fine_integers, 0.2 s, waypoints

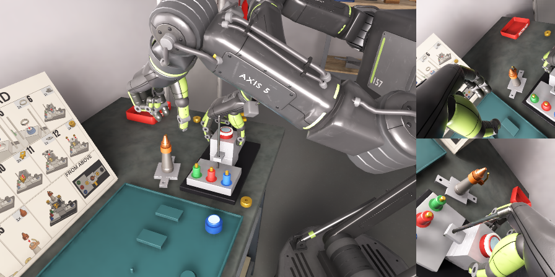R 488 -40 94, -9 -15 -98, 87 -50 0, 57, tips 15 9 125, 24 81 126, 6 82 126, -10 40 66, -21 39 60. L 620 111 244, -15 -11 -98, -57 82 0, 44, tips 15 -17 124, 24 -76 125, 6 -76 126, -10 -41 66, -21 -39 59. Base. Camera 632 605 507, -13 -84 -53, -99 15 1
48772,-4034,9421,26356,15236,-2314,5729,1512,910,12469,2389,8069,12604,607,8207,12553,-993,3999,6607,-2130,3898,5986,62019,11090,24362,8906,-28297,860,4426,1507,-1697,12444,2390,-7604,12531,598,-7642,12568,-950,-4060,6593,-2105,-3874,5944,0,0,0

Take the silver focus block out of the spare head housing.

48708,-4014,9450,26356,15242,-2330,3918,1968,5662,10918,2235,6104,12197,557,5931,11799,-993,3999,6308,-2081,3898,5731,62008,11115,24363,8908,-28298,861,4423,1522,-1650,12463,2389,-7608,12528,597,-7637,12571,-953,-4064,6609,-2081,-3876,5945,-3,10,2
